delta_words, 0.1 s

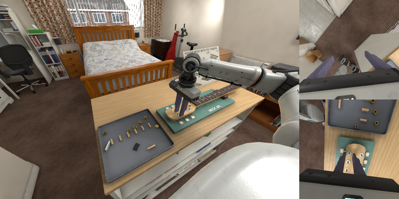R 156 393 390, 0 100 0, -47 0 88, 26. L -470 267 51, 0 100 0, 17 0 99, 128. Base. Camera 468, 0 62 78, 100 0 0

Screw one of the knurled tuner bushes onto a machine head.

R left 18 up 15 near 7 L right 0 B500500500
